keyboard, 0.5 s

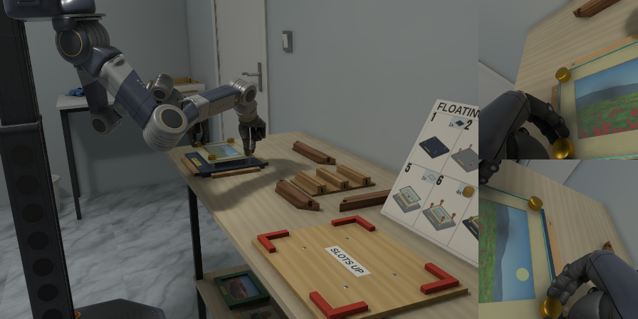R 11 402 1462, 0 100 0, 25 0 97, 21, tips 15 28 125, 24 64 126, 6 63 126, -10 41 66, -22 39 60. L -166 401 1593, 0 100 0, -75 0 -66, 21, tips 15 -29 124, 24 -64 125, 6 -65 125, -10 -40 66, -21 -39 60. Base. Camera 463, -1 28 96, 100 5 0

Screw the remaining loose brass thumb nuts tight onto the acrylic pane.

R> a1 s1 e37 x20 thumb 4 27 -11 index -2 -13 -6 middle -1 -11 -6 ring 0 0 -4 little 1 1 -5 L> a1 f1 e36 x19 thumb 3 -28 -12 index -2 13 -5 middle -1 12 -6 ring 0 0 -3 little 1 0 -3
